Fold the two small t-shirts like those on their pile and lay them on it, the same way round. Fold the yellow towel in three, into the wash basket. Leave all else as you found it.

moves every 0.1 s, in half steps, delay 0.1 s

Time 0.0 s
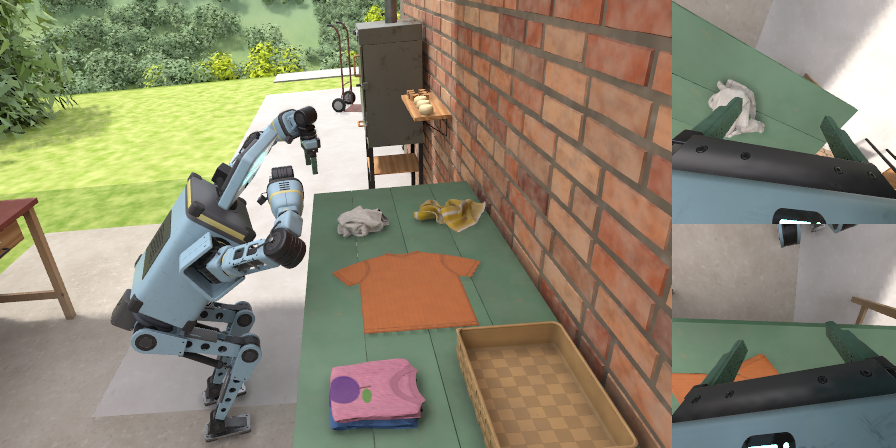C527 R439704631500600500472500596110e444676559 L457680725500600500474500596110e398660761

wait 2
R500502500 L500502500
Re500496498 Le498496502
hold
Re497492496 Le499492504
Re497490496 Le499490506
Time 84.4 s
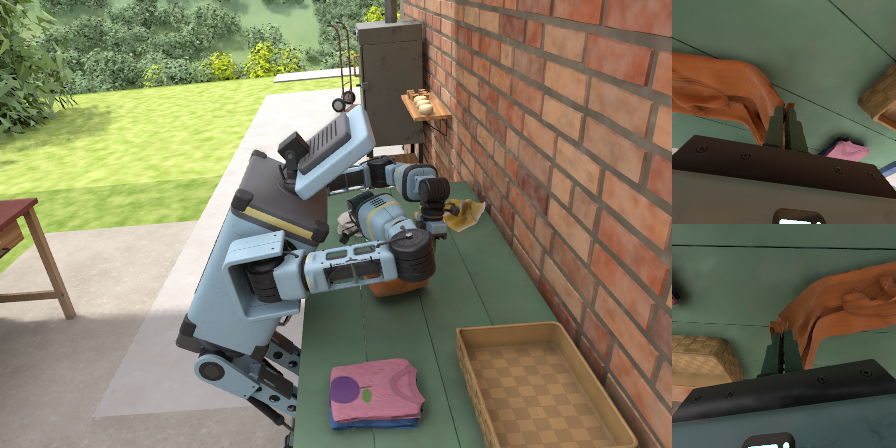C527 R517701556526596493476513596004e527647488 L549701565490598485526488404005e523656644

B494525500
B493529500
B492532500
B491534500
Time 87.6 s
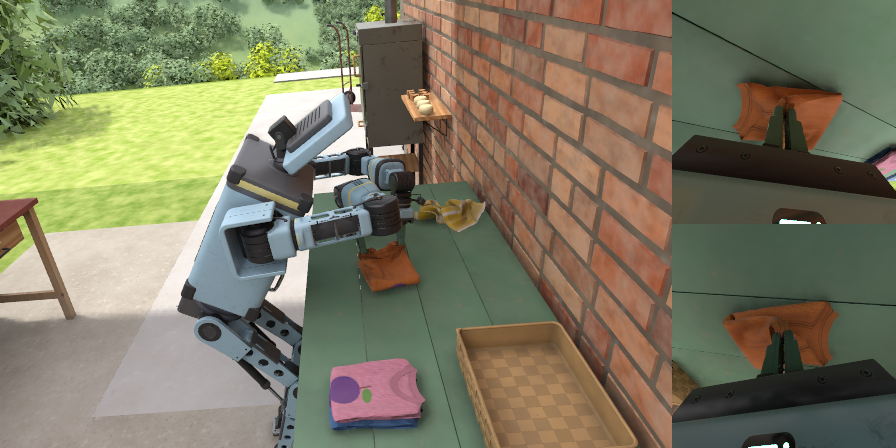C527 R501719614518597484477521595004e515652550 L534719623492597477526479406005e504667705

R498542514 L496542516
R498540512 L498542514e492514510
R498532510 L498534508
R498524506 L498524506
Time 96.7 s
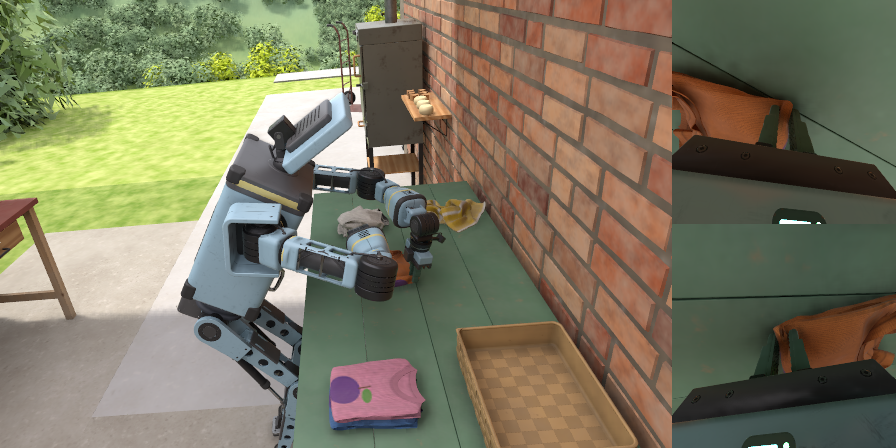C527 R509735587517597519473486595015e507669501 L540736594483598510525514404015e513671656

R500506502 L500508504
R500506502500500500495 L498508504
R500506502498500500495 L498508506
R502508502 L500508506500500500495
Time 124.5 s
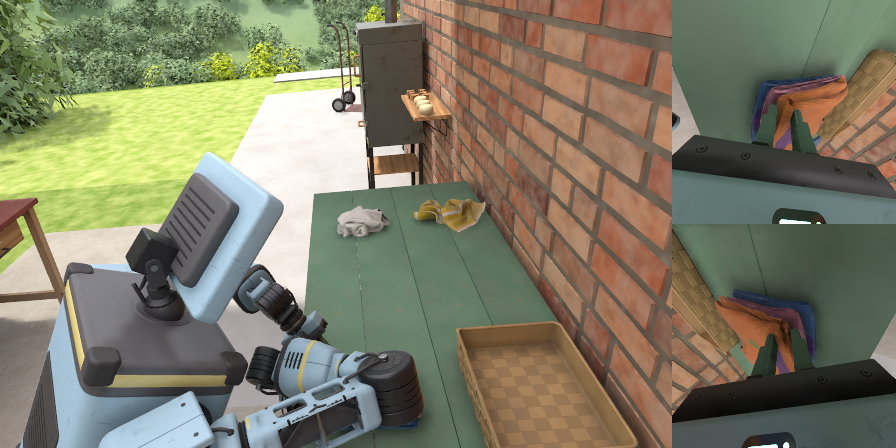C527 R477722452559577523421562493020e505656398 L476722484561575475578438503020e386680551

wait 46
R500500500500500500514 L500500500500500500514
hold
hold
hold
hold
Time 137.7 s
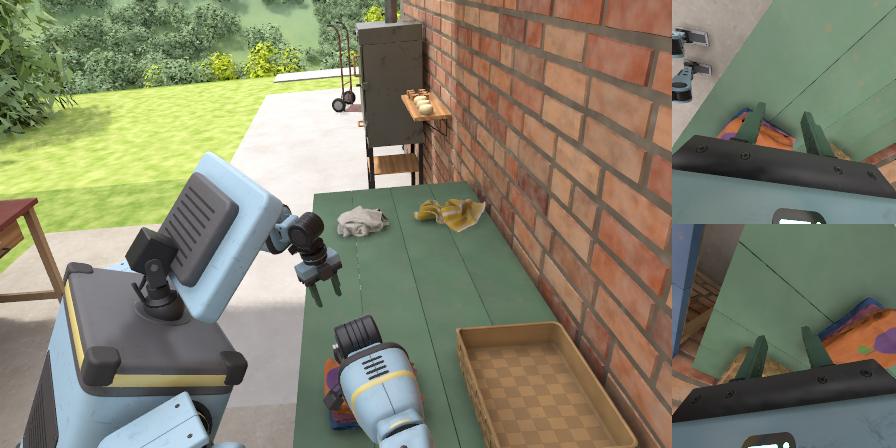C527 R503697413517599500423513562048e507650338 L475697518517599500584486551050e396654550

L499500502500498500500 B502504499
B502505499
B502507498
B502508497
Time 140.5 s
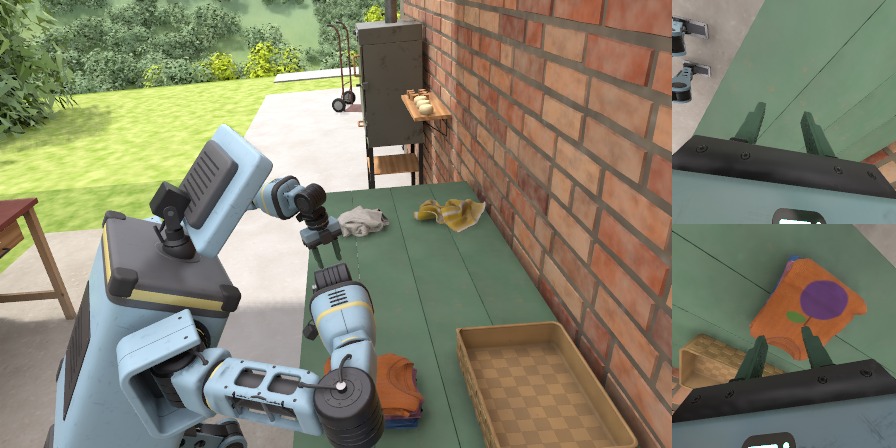C527 R492697459517599499430513570048e488650383 L476697566517599498589486543050e401654606

B511535491
B512536490
B512536490
B513537490
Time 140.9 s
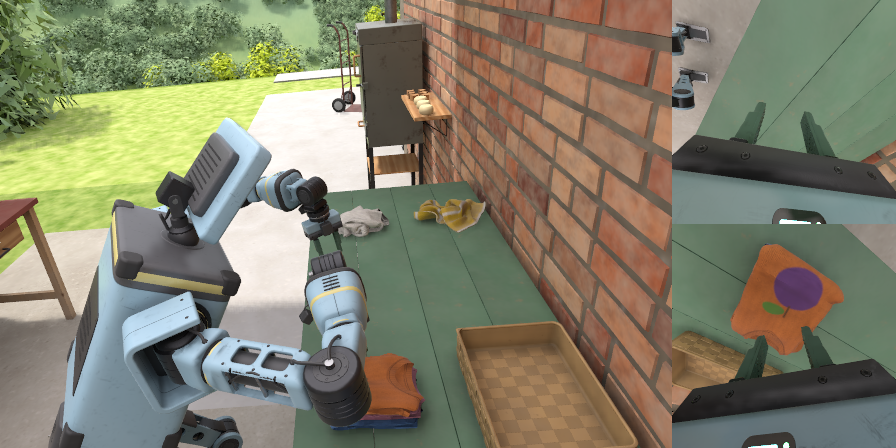C527 R489697472517599498432513572048e484650396 L476697579517599498590485540050e403654622

B513538490
B513539490
B513539490
B513539490
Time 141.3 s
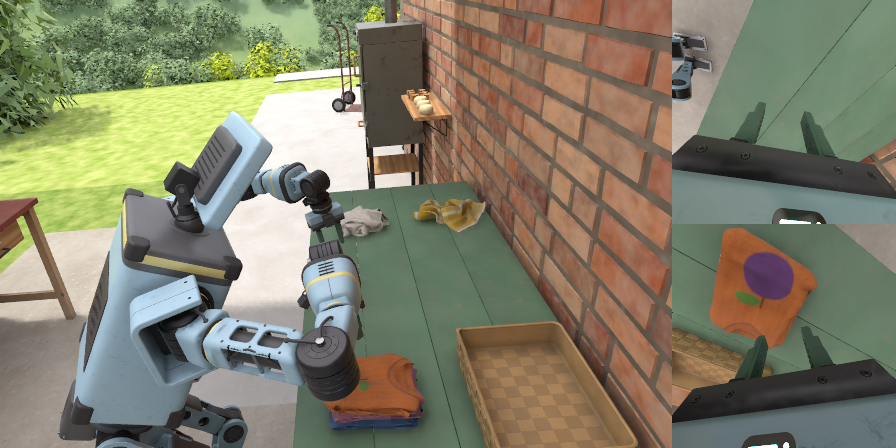C527 R488697486517599498434513574048e480650410 L478697593517599497591486538050e405654638

B513539489
B513540489
B513541489
B514541489
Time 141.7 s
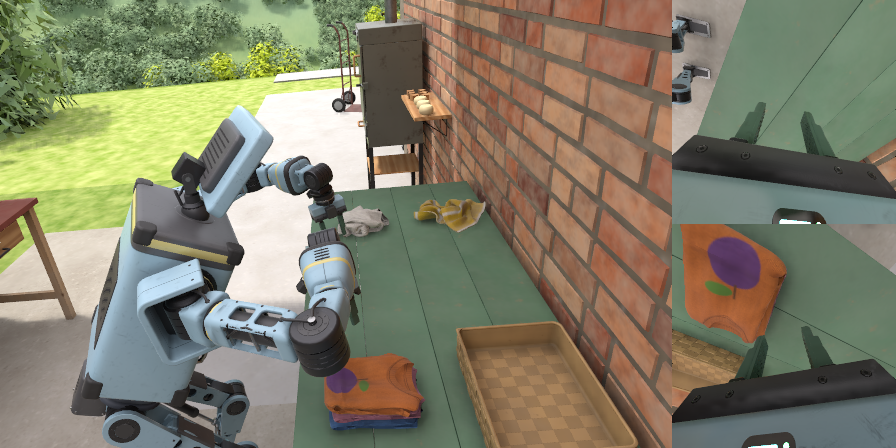C527 R486697500517599497436513576048e476650424 L480697608517599497593486535050e409654654

B514541489
B514541489
B514541489
B514541489
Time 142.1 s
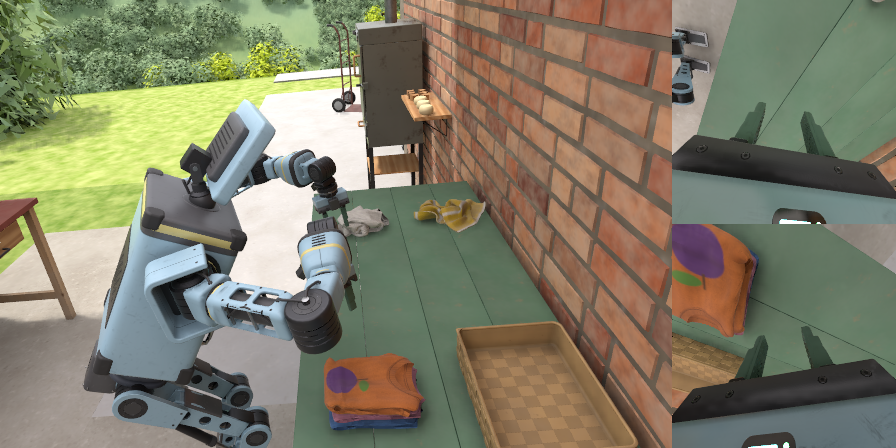C527 R485697515517599497439513578048e472650440 L483697623516599496594486532050e413654672

B514542489
B513542489
B513541489
B514541489
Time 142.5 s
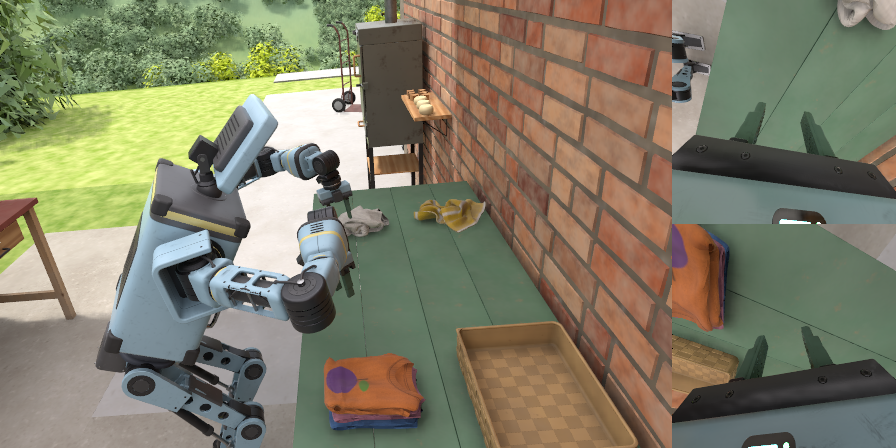C527 R485697530516599496442513580048e469650455 L486697638516599496595486528050e418654689

B514541489
B514541489
B514541489
B514541489
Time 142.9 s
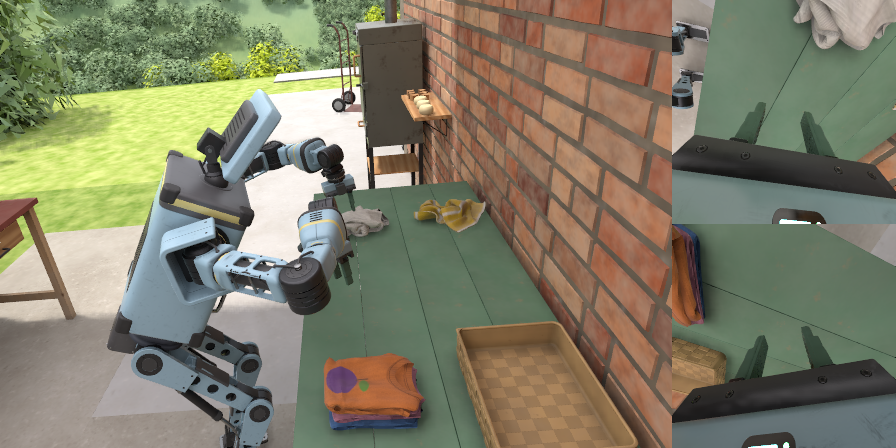C527 R485697544516599495444513582048e466650471 L489697653516599495596486525050e423654706

B513541489
B513540489
B513539489
B513539490
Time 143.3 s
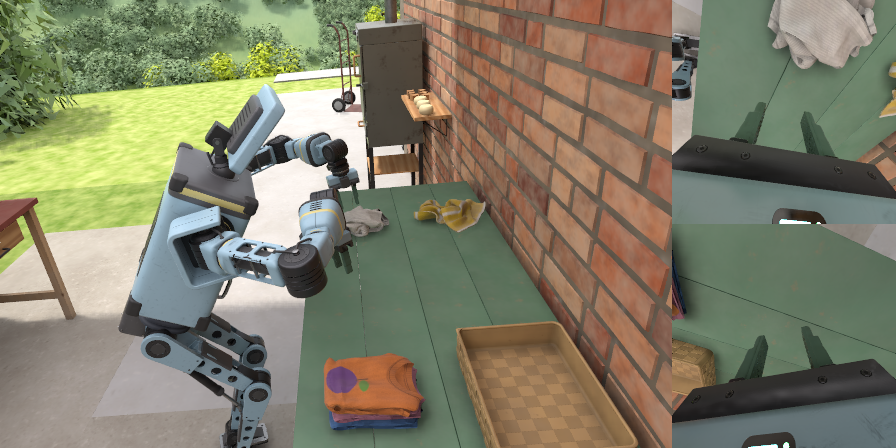C527 R485697559516599495447513584048e464650486 L493697667516599495596486522050e429654723

B513539490
B513538490
B513538490
B512537490
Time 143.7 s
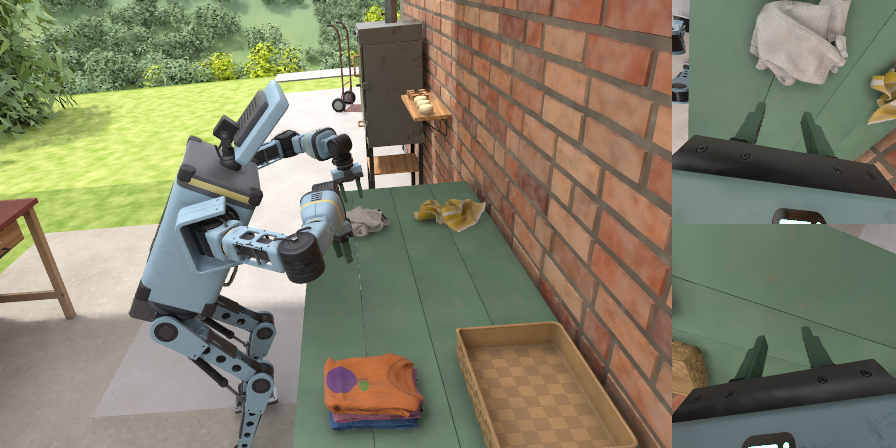C527 R486697573516599494450513585048e463650501 L497697681516599494597486519050e435654739

B512537490
B512536490
B512535491
B511534491
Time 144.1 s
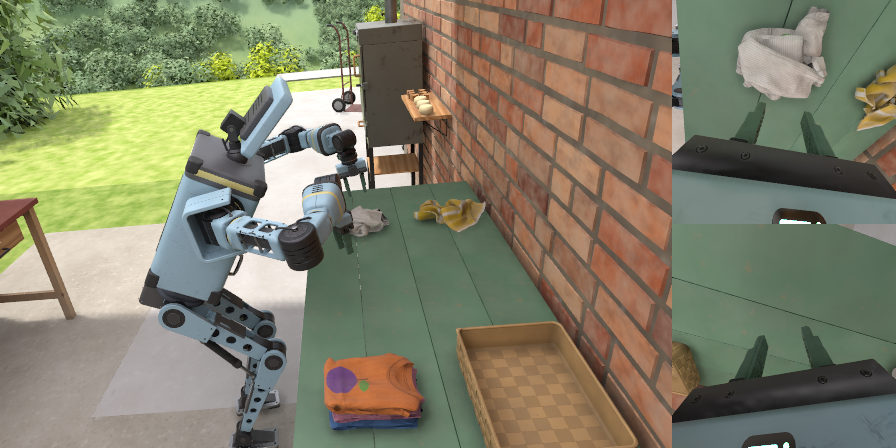C527 R487697586516599494452513587048e462650515 L502697694516599494598485516050e441654753

B511534491
B511533491
B511532491
B510531492
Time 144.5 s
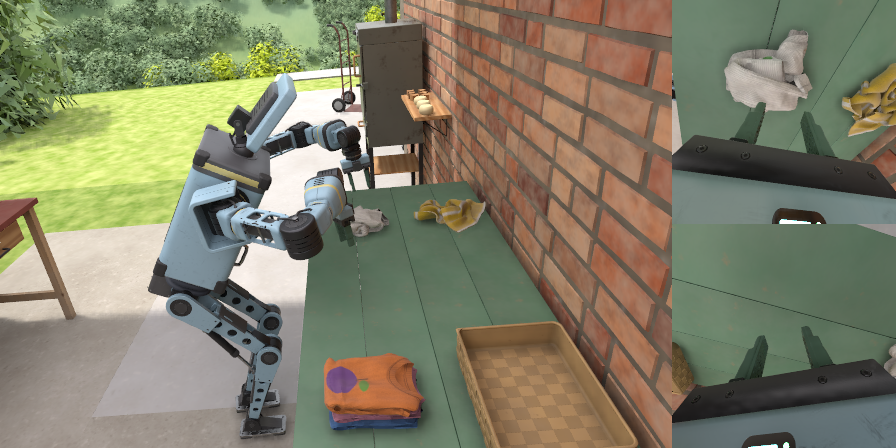C527 R488697599516599493455513588048e462650528 L506697705516599493598485513050e447654767

B510530492
B510529492
B509529492
B509528493
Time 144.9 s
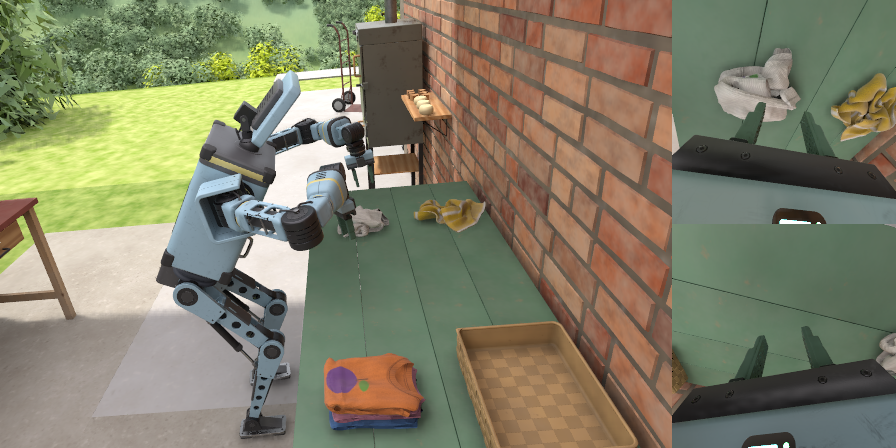C527 R490697609516599493457513589048e461650539 L510697716515599493598485511050e453654778

B509526493
B508525493
B508524494
B508523494
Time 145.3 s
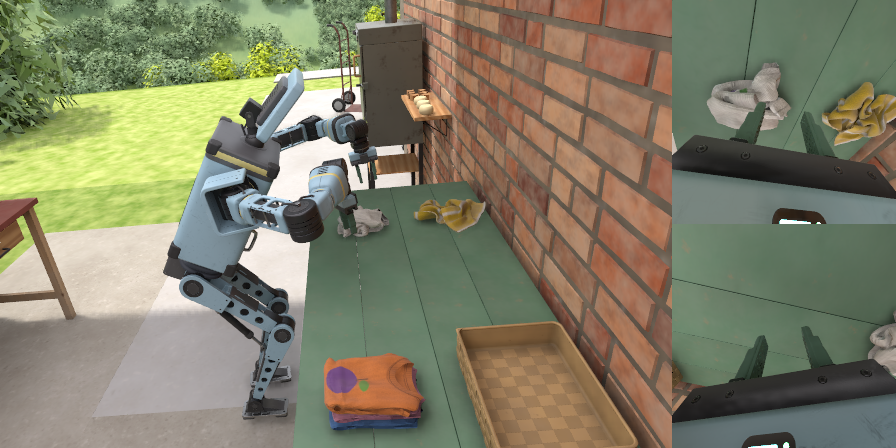C527 R492697619515599493459513590048e462650549 L514697725515599493599486509050e458654789

B507522494
B506521494
B506519495
B506518495
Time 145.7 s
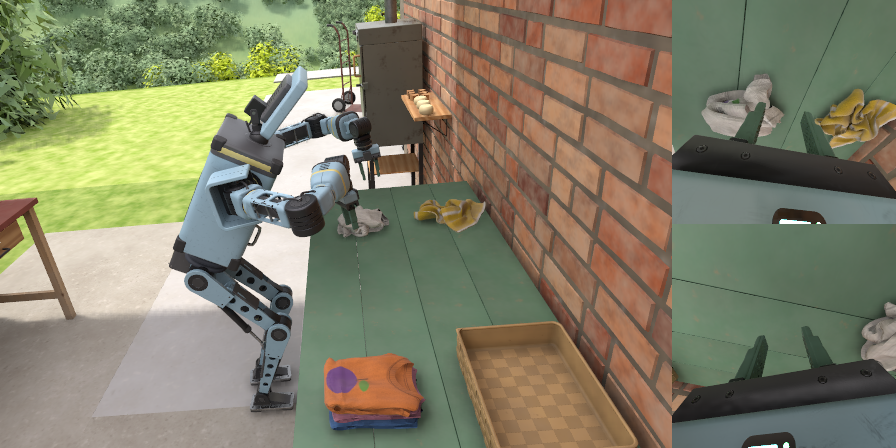C527 R493697627515599492461513591048e462650558 L518697732515599492599486507050e463654797

B506517496
B505516496
B505514496
B504513496
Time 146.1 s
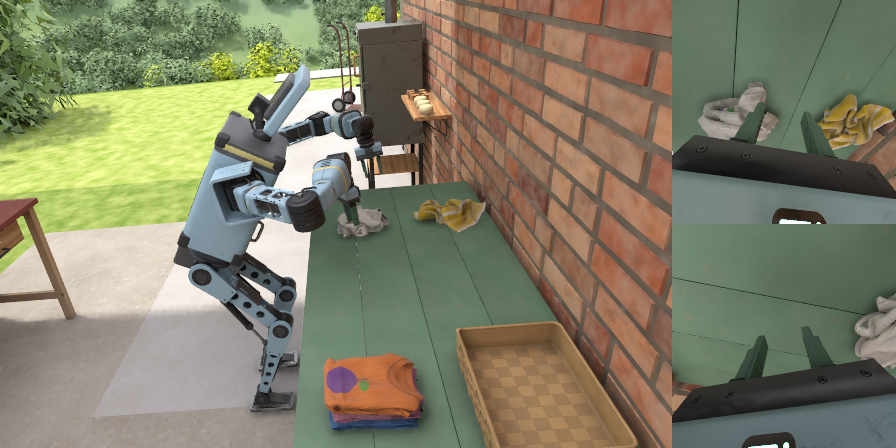C527 R495697633515599492462513591048e462650564 L521697738515599492599486506050e466654804

B504512497
B503510497
B503509498
B503508498
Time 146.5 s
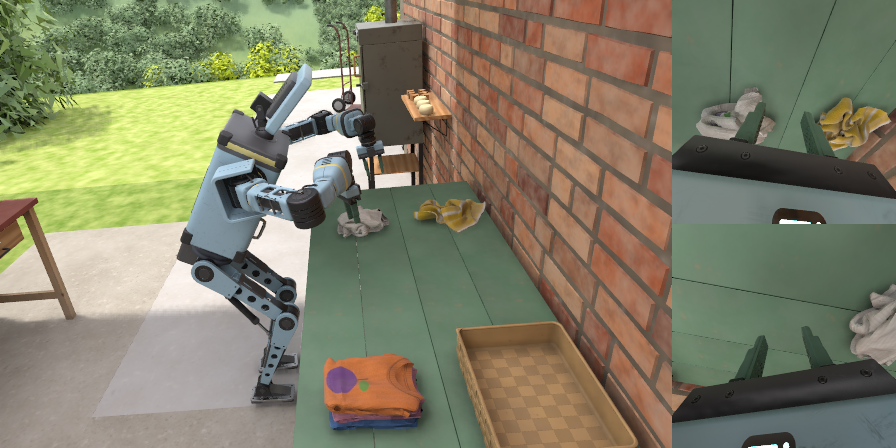C527 R496697637515599492463513592048e462650569 L522697742515599492599486505050e469654808

B502507498
B502505498
B501504499
hold
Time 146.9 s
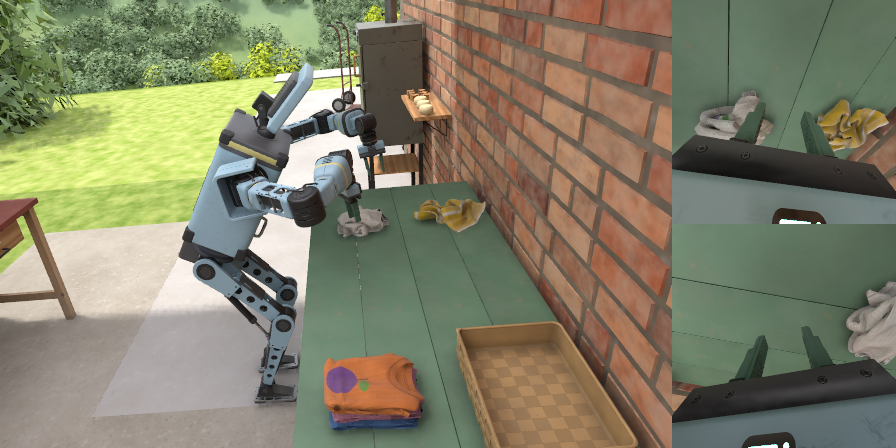C527 R496697640515599492463513592048e463650571 L524697744515599492599486504050e471654811

hold
hold
hold
hold
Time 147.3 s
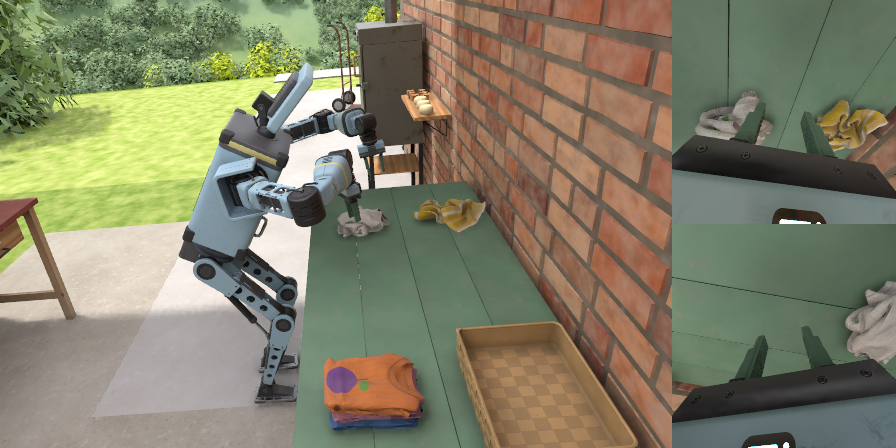C527 R496697640515599492463513592048e462650572 L524697744515599492599486504050e471654811

hold
E500512
E500531
E500547
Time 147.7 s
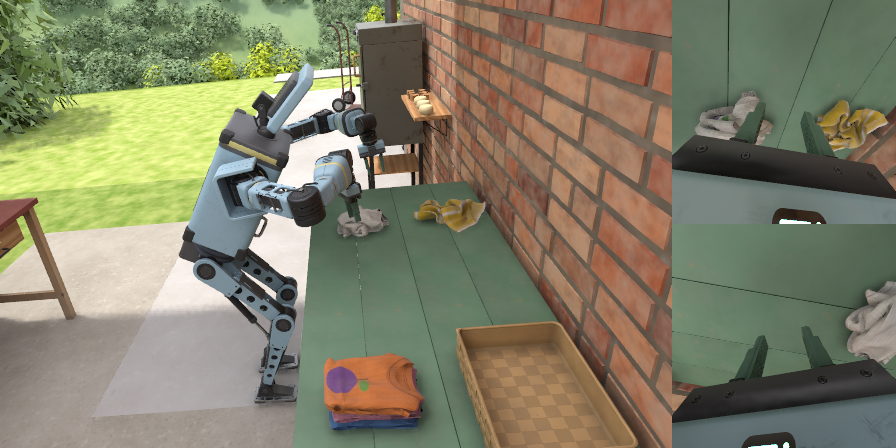C527 R496697640515599492463513592048e463650572 L524697744515599492599486504050e471654811

E500544
hold
hold
hold
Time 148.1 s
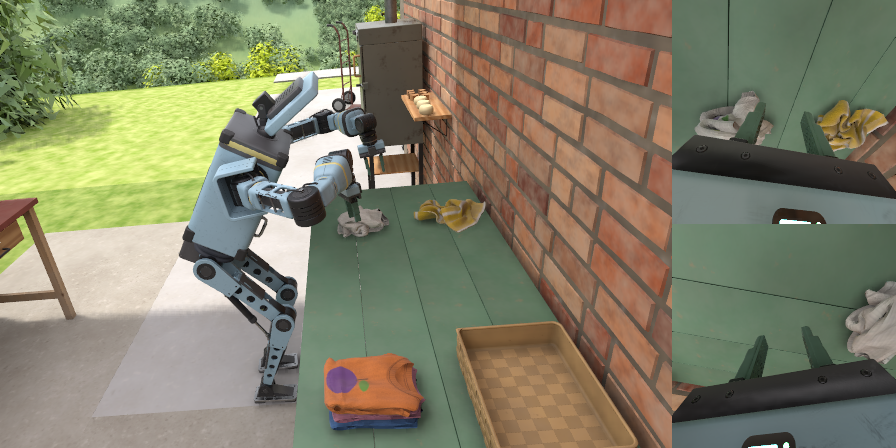C527 R496697640515599492463513592048e463650572 L524697744515599492599486504050e471654811

hold
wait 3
L494500494500494500500
L486500486498486500497
L478500478496478498500
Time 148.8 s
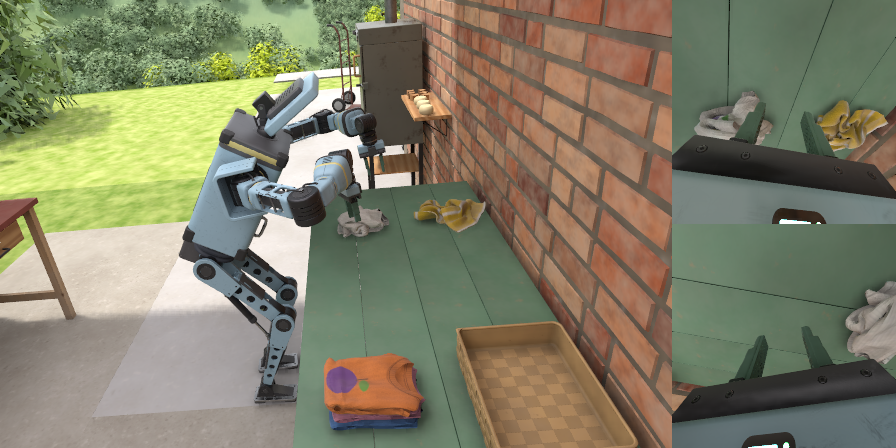C527 R496697640515599492463513592048e462650572 L523697744515599492599486506050e471654811

L475502471496472498500
L471504469496468498500
L471506467496468500500
L469506467496470500500
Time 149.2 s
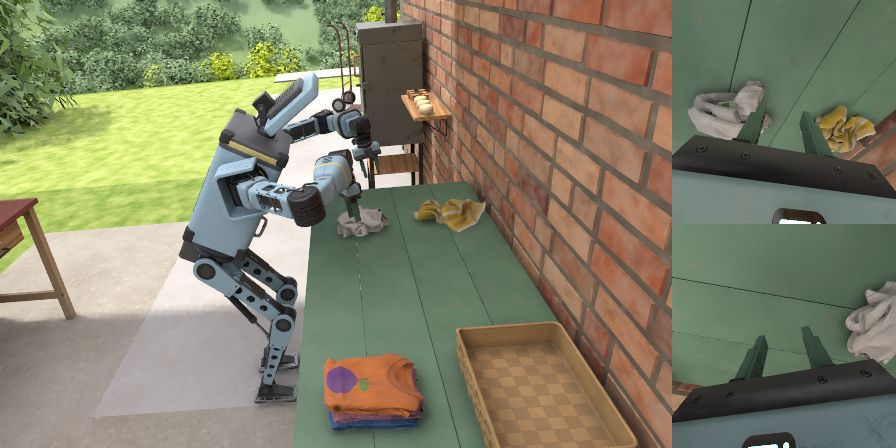C527 R496697640515599492463513592048e462650572 L518698738518598493595485526047e472654810

L469506467496470498497
L469506467496468498500
L469508465496468500500e515494476
L469510465496468500500
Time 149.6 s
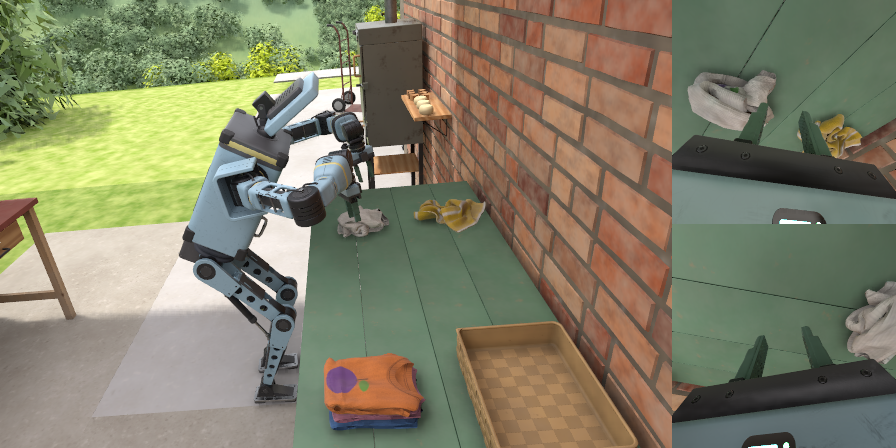C527 R496697640515599492463513592048e463650572 L511699731520598494587485547044e474654807

L469508465496468498500
L469508465496470498500
L469512463496470498497
L469514463496468498500
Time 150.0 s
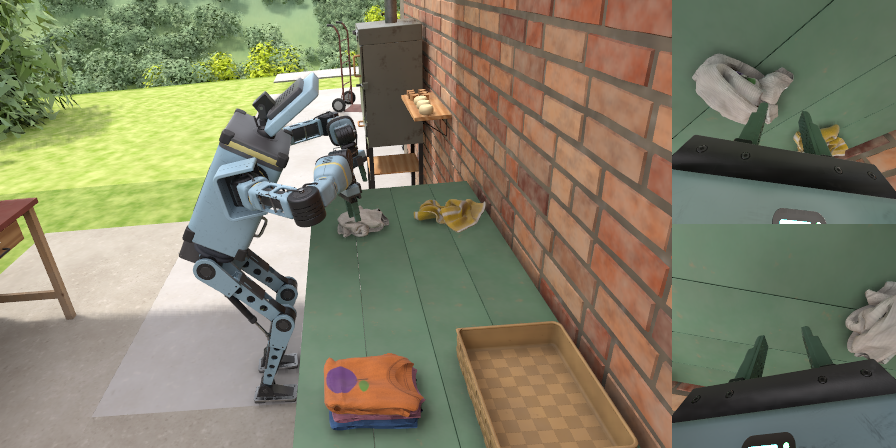C527 R496697640515599492463513592048e463650572 L504701724522597497573486567044e477654801

L467514463496468500500
L467512463494468500500
L467514463494470498500
L467518461494470498500
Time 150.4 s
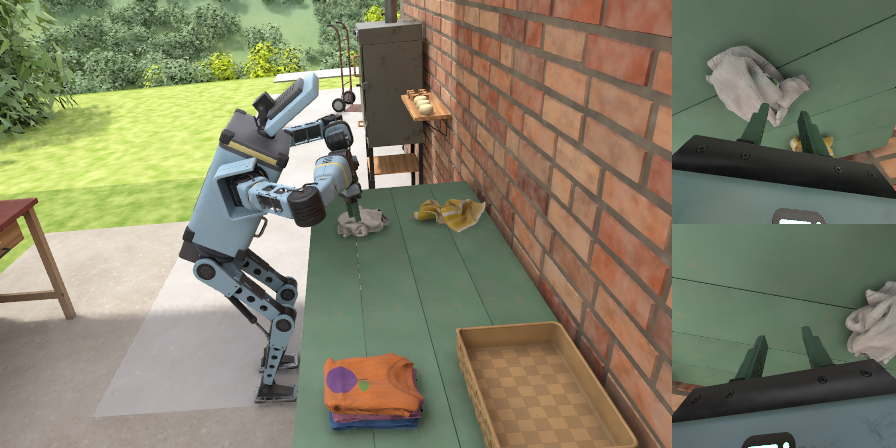C527 R496697640515599492463513592048e463650572 L497703716523597499555488583041e481655793

L467524461492470496497
L465534461492470496500e513516454
L465542459492470496500e513522454
L465548459490470496500e511532452
